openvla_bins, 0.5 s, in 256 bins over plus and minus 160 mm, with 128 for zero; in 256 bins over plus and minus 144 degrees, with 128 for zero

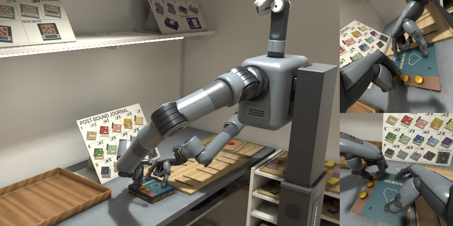R -57 290 1762, -39 91 -13, -66 -18 73, 55, tips 19 -2 123, 28 93 125, 6 44 74, -13 41 65. L -134 295 1721, -1 95 33, -12 32 -94, 11, tips 12 -32 123, 24 -57 125, 6 -61 123, -13 -40 64. Base. Camera 806, 3 -96 -27

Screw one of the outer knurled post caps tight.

128 128 128 128 128 128 139 128 128 128 128 128 128 128 128 128 128 128 128 127 128 128 127 157 136 0 128 127 128 128 129 128 128 129 127 128 128 124 128 128 128
